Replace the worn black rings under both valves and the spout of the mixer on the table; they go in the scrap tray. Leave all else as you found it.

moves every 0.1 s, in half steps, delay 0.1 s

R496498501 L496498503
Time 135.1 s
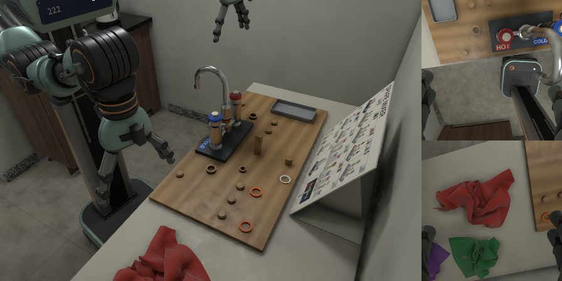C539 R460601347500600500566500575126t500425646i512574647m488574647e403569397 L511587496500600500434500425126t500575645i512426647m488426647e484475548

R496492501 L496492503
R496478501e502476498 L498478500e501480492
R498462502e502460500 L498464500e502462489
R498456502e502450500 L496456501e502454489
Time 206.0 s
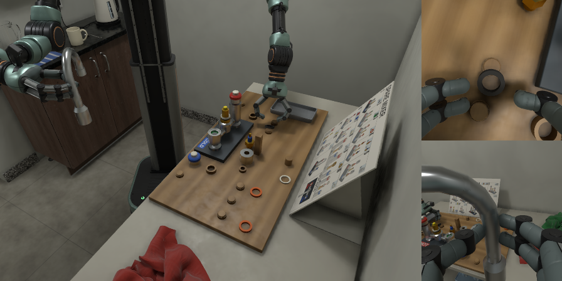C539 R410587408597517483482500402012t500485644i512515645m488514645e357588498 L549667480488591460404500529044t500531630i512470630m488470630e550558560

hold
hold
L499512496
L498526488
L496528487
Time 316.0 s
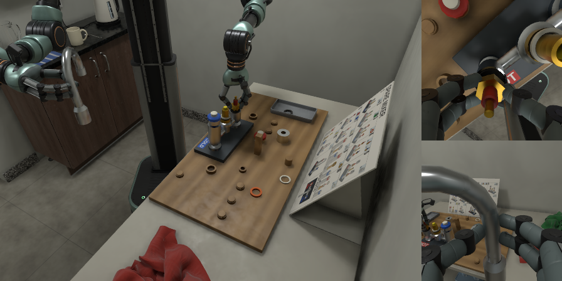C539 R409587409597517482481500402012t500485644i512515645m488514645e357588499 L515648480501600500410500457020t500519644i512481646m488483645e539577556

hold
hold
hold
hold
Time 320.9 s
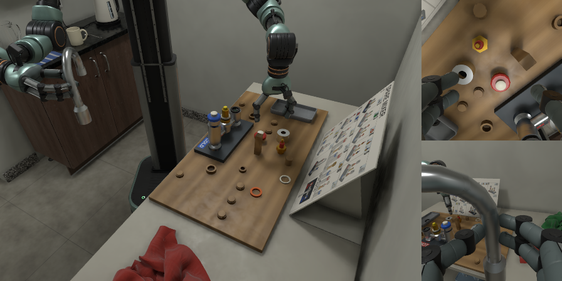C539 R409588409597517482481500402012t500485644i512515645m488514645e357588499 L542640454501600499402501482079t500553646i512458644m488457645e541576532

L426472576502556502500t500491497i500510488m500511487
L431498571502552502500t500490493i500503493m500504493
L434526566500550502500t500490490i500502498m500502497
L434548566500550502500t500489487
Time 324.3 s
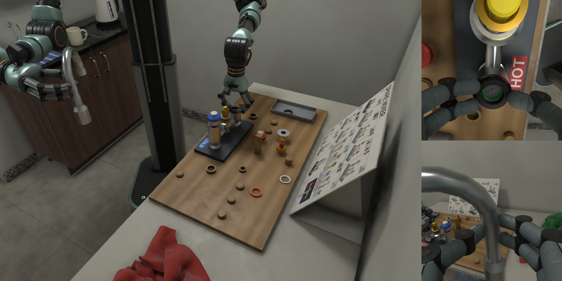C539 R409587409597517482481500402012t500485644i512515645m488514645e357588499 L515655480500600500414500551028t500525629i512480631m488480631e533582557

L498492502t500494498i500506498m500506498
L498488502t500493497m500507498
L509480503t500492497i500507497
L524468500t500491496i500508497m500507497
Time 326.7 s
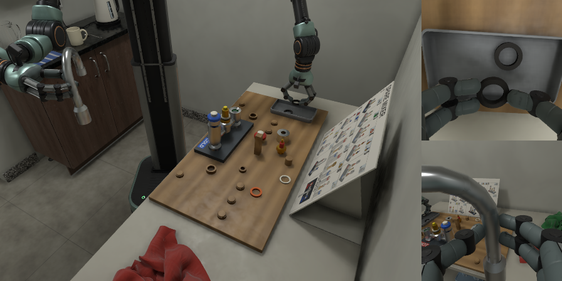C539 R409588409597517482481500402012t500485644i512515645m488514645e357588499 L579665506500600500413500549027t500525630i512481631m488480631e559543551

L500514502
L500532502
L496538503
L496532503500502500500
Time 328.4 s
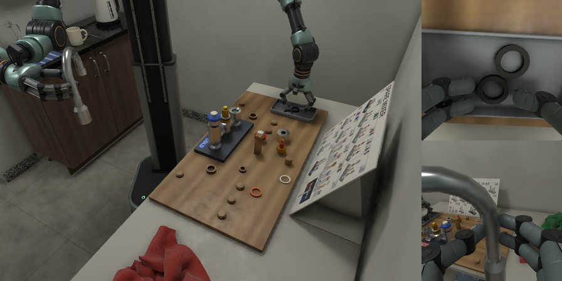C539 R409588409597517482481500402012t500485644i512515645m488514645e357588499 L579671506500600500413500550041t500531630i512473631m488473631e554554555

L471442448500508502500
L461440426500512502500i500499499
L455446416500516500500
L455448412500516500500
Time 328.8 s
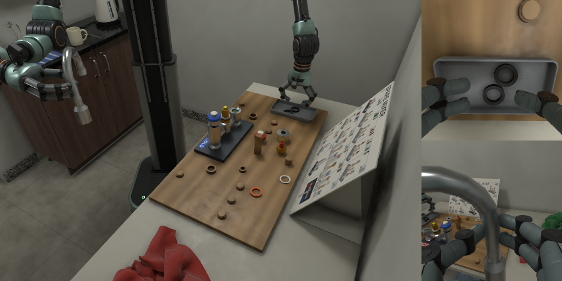C539 R409587409597517482481500402012t500485644i512515645m488514645e357588499 L574660497500600500416500554044t500532629i512470631m488470631e560541547

L454448410498516500500
L455448412498514500500
L455450416500514500500
L455448412500516500500
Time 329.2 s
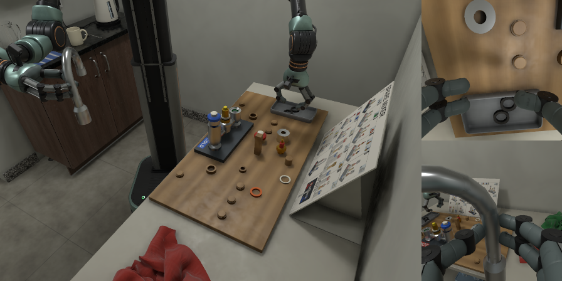C539 R409587409597517482481500402012t500485644i512515645m488514645e357588499 L565650477500600500423500563045t500532629i512470630m488470631e559546543

L452448411500516500500
L452450411500516500500
L455450412500516500500
L455450412498516498500
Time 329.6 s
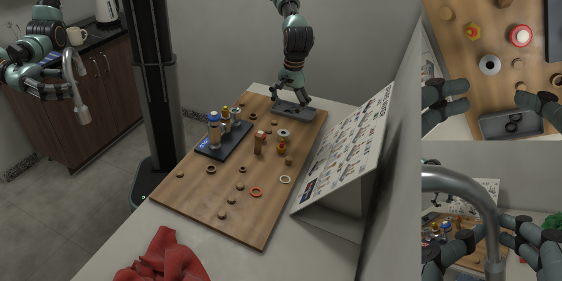C539 R409588409597517482481500402012t500485644i512515645m488514645e357588499 L556639458500600501430499572045t500532629i512470630m488470631e551564536

L455448412498514498500
L455448414500514500500
L455448414500516500500
L455450412500516498500
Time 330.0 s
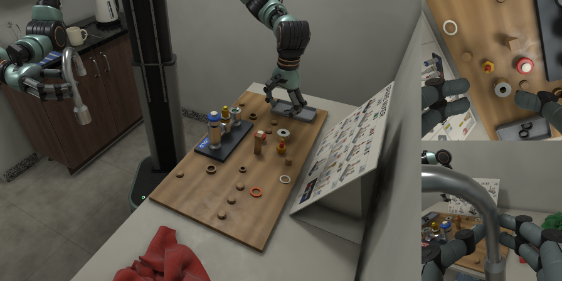C539 R409587409597517482481500402012t500485644i512515645m488514645e357588499 L546628437499600500440499580045t500532629i512470630m488470631e535576514

L455450412500516498500
L455450414500514500500
L455448412498514500500
L452450411498516498500
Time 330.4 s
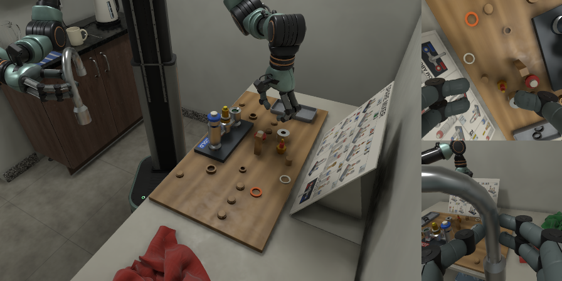C539 R409588409597517482481500402012t500485644i512515645m488514645e357588499 L536618418499600501449499586045t500532629i512470630m488470631e521574492

L455458416500516498500
L461468427500512498500
L471478446498510498500
L483488474
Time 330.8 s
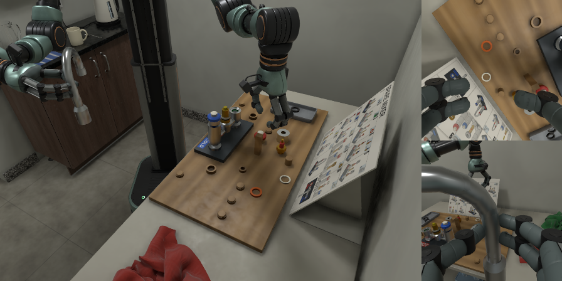C539 R409588409597517482481500402012t500485644i512515645m488514645e357588499 L528611402500600501457499590045t500532629i512470630m488470631e511565479

L495494495498502500500
hold
hold
hold
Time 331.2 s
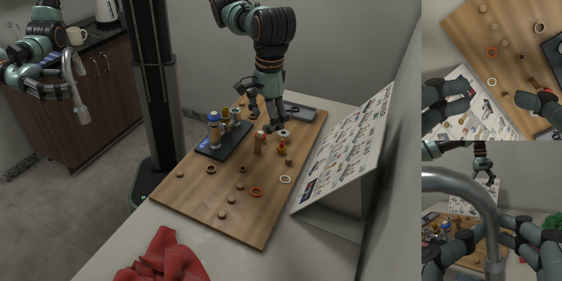C539 R409587409597517482481500402012t500485644i512515645m488514645e357588499 L526610398500600500460500592045t500532629i512470630m488470631e509562476

hold
R498500502 L498500502
R499506504e499506496 L499506504e497502494
R499516504e499516496 L499514504e497514494
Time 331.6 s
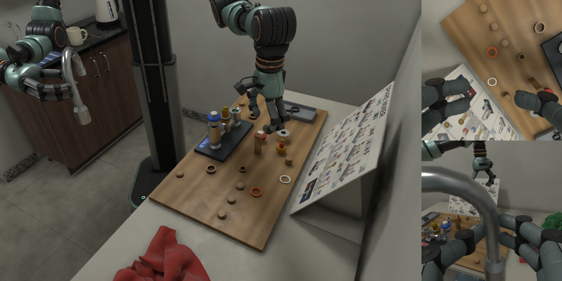C539 R409588409597517482481500402012t500485644i512515645m488514645e357588499 L527610398500600500460500592045t500532629i512470630m488470631e509562476

R499526504e499528494 L499526504e497526494
R498534502e499536494 L499534504e497534494
R498542502e501540496 L498544502e497538496
R498550502e501540496 L498550502e497540496
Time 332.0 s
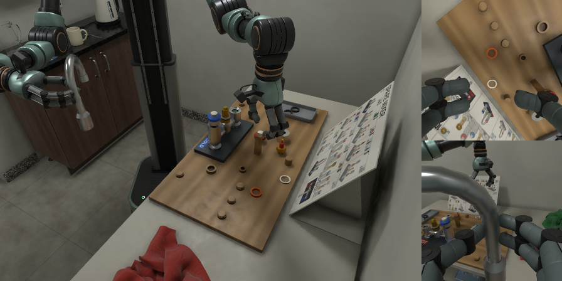C539 R409594409597517482481500402012t500485644i512515645m488514645e357594499 L527616398500600500460500592045t500532629i512470630m488470631e509568476

R498550502e501540496 L499550504e497540496
R499544504e501540496 L499544504e497538496
R499538504e501538496 L499538504e497536494
R499540504e501538496 L499538504e497536494
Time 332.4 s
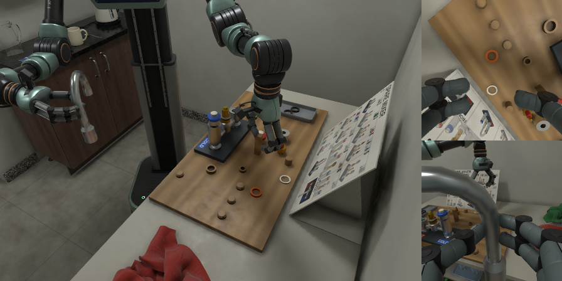C539 R409605409597517482481500402012t500485644i512515645m488514645e357605500 L527628398500600500460500592045t500532629i512470630m488470631e509580476

R498538502e501538494 L499538504e497536494
R498538502e501538494 L498538502e497536494
R498536502e501538494 L498536502e497536494
R498540502e501538496 L499538504e497538496
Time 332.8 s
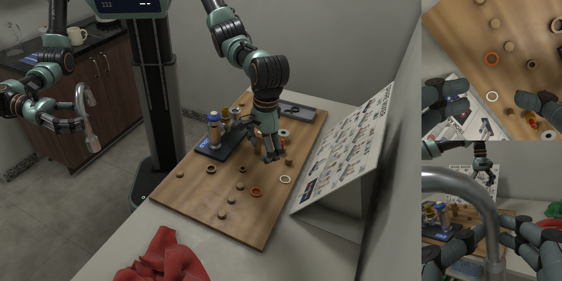C539 R409613409597517482481500402012t500485644i512515645m488514645e357612500 L527635398500600500460500592045t500532629i512470630m488470631e509586476

R498538502e501538496 L499538504e497538496
R499538504e501540496 L499538504e497536496
R501538504e501538496 L498538502e497536494
R500538502e501538496 L499536504e497536494
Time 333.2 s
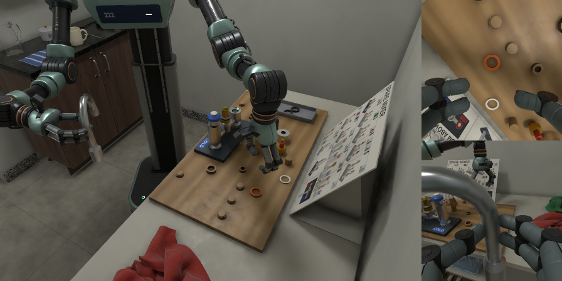C539 R409622409597517482481500402012t500485644i512515645m488514645e357621500 L527644398500600500460500592045t500532629i512470630m488470631e509595476

R498538502e501538494 L499536504e497536496
R498538502e499538496 L499538504e497536496
R498536502e499538496 L498538502e497534494
R498538502e499538496 L498540502e497536494
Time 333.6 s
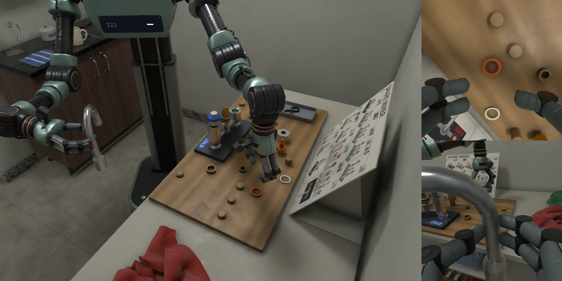C539 R409631409597517482481500402012t500485644i512515645m488514645e357629500 L527653398500600500460500592045t500532629i512470630m488470631e509604476

R498540502e499540496 L499540504e497538496
R498536502e499538496 L499536504e497538496
R499536504e499538496 L498536502e497536496
R499536504e499540496 L498538502e497536494
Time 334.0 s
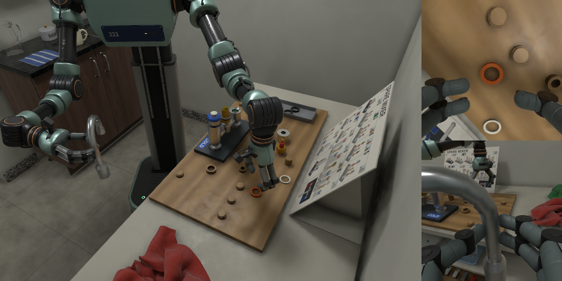C539 R409639409597517482481500402012t500485644i512515645m488514645e357638499 L527661398500600500460500592045t500532629i512470630m488470631e509613476

R498534502e501540496 L499532504e497536494
R500524502e501534494 L499522504e499532494
R500512502e501522494 L498512502e499518496
hold
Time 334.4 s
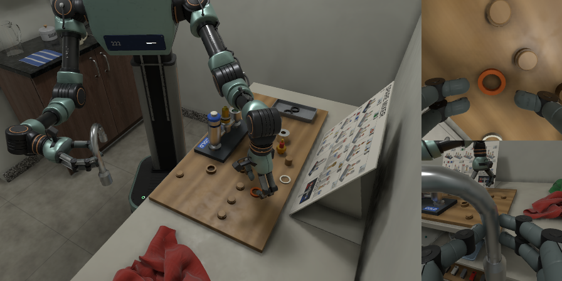C539 R409647409597517482481500402012t500485644i512515645m488515645e357647499 L526669398500600500460500592045t500532629i512470630m488470631e509621476

hold
L499498504
R498500502
R498500502
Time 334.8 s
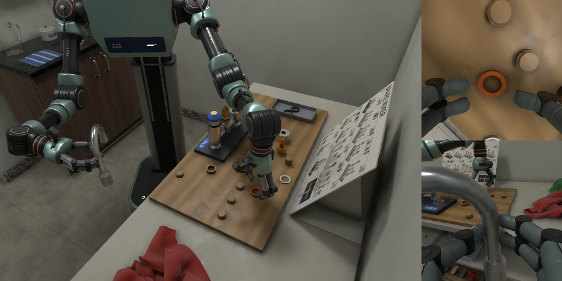C539 R409647409597517482481500402012t500485644i512515645m488514645e357648499 L526669398500600500460500592045t500532629i512470630m488470631e509622476

L499500504
L497504505
L497510505
L496518503
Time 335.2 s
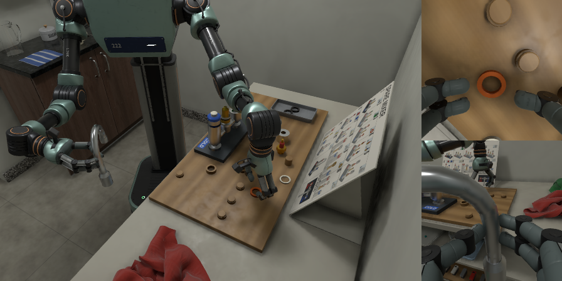C539 R409647409597517482481500402012t500485644i512515645m488514645e357648499 L526670399500600500460500592045t500532629i512470630m488470631e509622476

L498520502
L499518504
L499514504
hold
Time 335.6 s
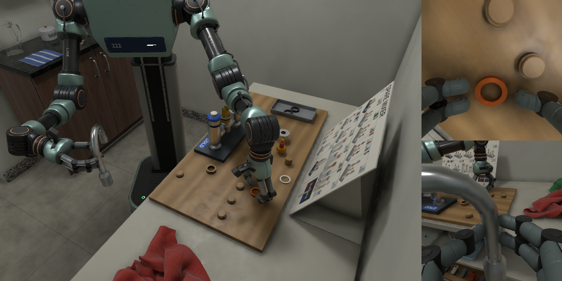C539 R409647409597517482481500402012t500485644i512515645m488514645e357648499 L526675399500600500460500592045t500532629i512470630m488470631e508623476

hold
hold
Lt500493500i500506500m500506500
Lt500487500i500512500m500512500
Li500512500m500512500
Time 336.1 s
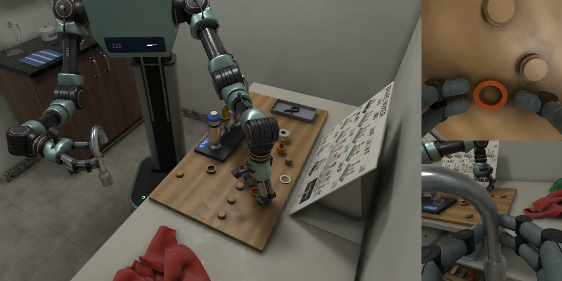C539 R409647409597517482481500402012t500485644i512515645m488514645e357648499 L526675399500600500460500592039t500529629i512472630m488472631e508624476

Lt500491500i500510500m500510500
Lt500504500i500500499m500501499
Lt500501498i500502498m500503497
Lt500498496i500504496m500505496
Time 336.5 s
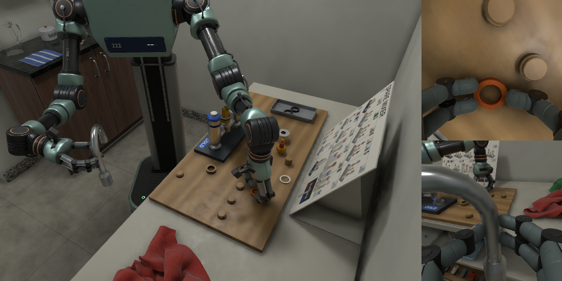C539 R409647409597517482481500402012t500485644i512515645m488514645e357648499 L526675399500600500460500592028t500523631i512478632m488478632e508623476

Lt500498498i500502499m500502499
Lt500497499i500503500m500503500
L498496502
L498494502t500496500i500504500
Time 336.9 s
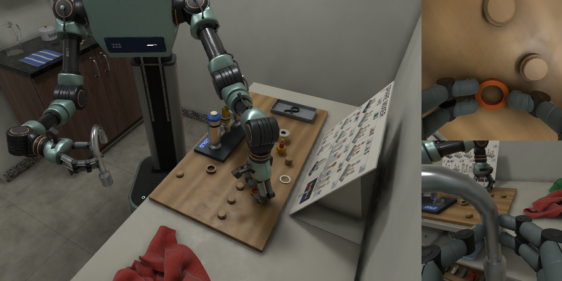C539 R409647409597517482481500402012t500485644i512515645m488514645e357648499 L526675399500600500460500592028t500524628i512479630m488479630e508623476

L498494502t500495499i500504499m500504499
L501492504i500505498m500505498
L501490504t500494498i500506498m500506498
L499488504t500493497
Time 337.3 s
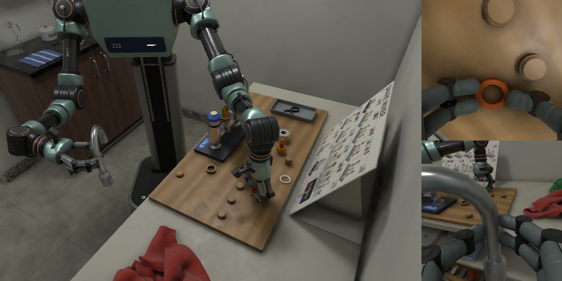C539 R409647409597517482481500402012t500485644i512515645m488514645e357648499 L526674399500600500460500592027t500524629i512480631m488479631e508623476

L498490502
Lt500491496i500507497m500507497
hold
hold
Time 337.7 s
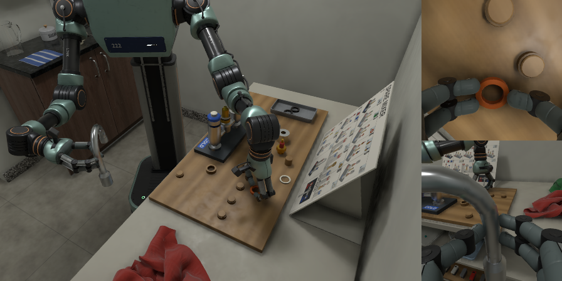C539 R409647409597517482481500402012t500485644i512515645m488514645e357648499 L526673399500600500460500592027t500524630i512480631m488480631e509623476

hold
R498490502e499490496 L498490502e497488494
R498482502e499480496 L498482502e497478494
R498470502e499470496 L499470504e497468494
R499462504e500462498 L499462504e497460496
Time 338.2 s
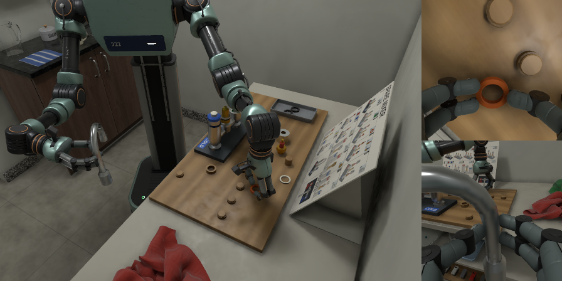C539 R409644409597517482481500402012t500485644i512515645m488514645e357645499 L526670398500600500460500592027t500524630i512480631m488480631e508620476

R499454504e499456496 L499454504e497454494
R499446504e499454496 L499446504e497450494
R498444502e499452494 L498444502e497450494
R498452502e501454494 L498452502e497452494
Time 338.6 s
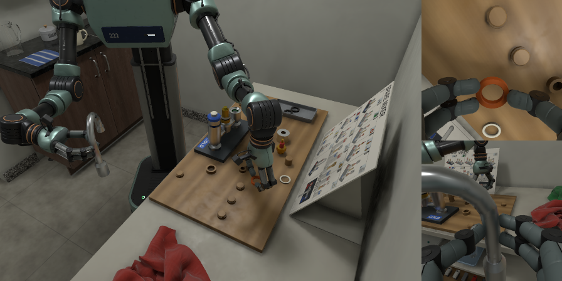C539 R409634409597517482481500402012t500485644i512515645m488514645e357636499 L526660399500600500460500592027t500524630i512480631m488480631e509611476

R500456502e501454496 L498456502e497452494
R500454502e501454496 L499454504e497452496
R498454502e499454496 L499454504e497452496
R498452502e499454496 L499452504e497450494
